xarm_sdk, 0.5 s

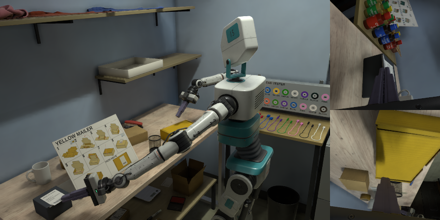R 474 -38 142, 21 67 -71, -95 31 0, 0. L 491 892 86, 78 56 -27, 31 2 95, 0. Base. Camera -466 1491 850, 53 -77 -35, -84 -55 -5
right.set_servo_cartesian([474.3, -37.7, 141.9, 179.6, 45.1, -108.1])
right.set_gripper_position(0)
left.set_servo_cartesian([490.6, 891.7, 86.5, 105.6, -9.2, 123.2])
left.set_gripper_position(2)
base.move(0.0, 0.0, 0.0)

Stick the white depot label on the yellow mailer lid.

right.set_servo_cartesian([474.4, -37.5, 141.8, 179.6, 45.0, -108.1])
left.set_servo_cartesian([479.9, 884.6, 101.1, 105.9, -9.0, 123.3])
left.set_gripper_position(1)
base.move(0.1, -0.1, 0.0)
